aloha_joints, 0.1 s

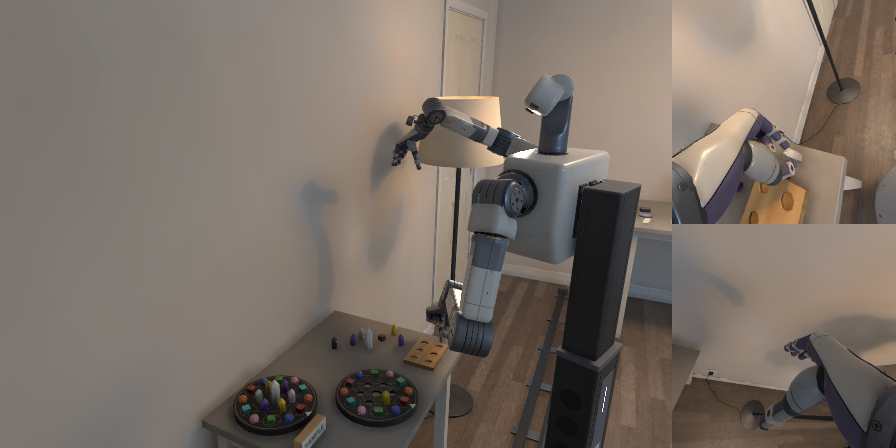R joints 98 23 -70 91 -116 97 -119, 605 -54 572, 0 0 -100, 100 0 0, 96, tips 15 -12 123, 21 106 124, 4 106 125, -13 107 122, -28 104 102. L joints -8 24 -46 110 -5 -53 26, 335 51 39, 0 0 -100, -88 48 0, 8, tips 15 -30 124, 16 -62 126, 6 -44 74, -10 -40 66, -21 -39 59. Torso joints 847. Camera -529 1269 886, 72 -62 -30, -66 -75 -2
[-0.139, 0.423, -0.802, 1.918, -0.087, -0.921, 0.461, 0.08, 0.015, -0.030, 0.124, 0.016, -0.062, 0.126, 0.006, -0.044, 0.074, -0.010, -0.040, 0.066, -0.021, -0.039, 0.059, 1.714, 0.400, -1.222, 1.584, -2.033, 1.700, -2.069, 1.00, 0.015, -0.012, 0.123, 0.021, 0.106, 0.124, 0.004, 0.106, 0.125, -0.013, 0.107, 0.122, -0.028, 0.104, 0.102, 0.847]

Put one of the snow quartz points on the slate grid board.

[-0.140, 0.420, -0.802, 1.898, -0.092, -0.903, 0.463, 0.06, 0.015, -0.032, 0.124, 0.016, -0.060, 0.125, 0.006, -0.043, 0.073, -0.010, -0.040, 0.066, -0.021, -0.039, 0.059, 1.714, 0.400, -1.222, 1.585, -2.033, 1.700, -2.069, 1.00, 0.015, -0.012, 0.123, 0.021, 0.106, 0.124, 0.004, 0.106, 0.125, -0.013, 0.107, 0.122, -0.028, 0.104, 0.102, 0.847]
